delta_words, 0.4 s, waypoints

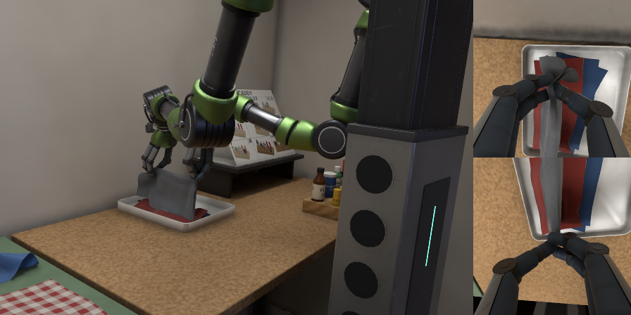R -101 280 1157, -12 99 -8, 61 14 78, 0, tips 0 -3 141, 12 3 143, -12 6 145. L -240 301 1264, -31 95 6, 61 14 78, 0, tips 0 6 142, 12 -7 145, -12 -7 145. Base. Camera 1226, 1 19 98, 100 -6 0

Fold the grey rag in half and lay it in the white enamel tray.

R right 16 down 13 away 21 tipnear 2 tipleft 2 open 1t500512494i500493497m500487494 L right 17 down 13 away 21 tipnear 1 tipleft 2t500486492i500512494m500513494 B500500500
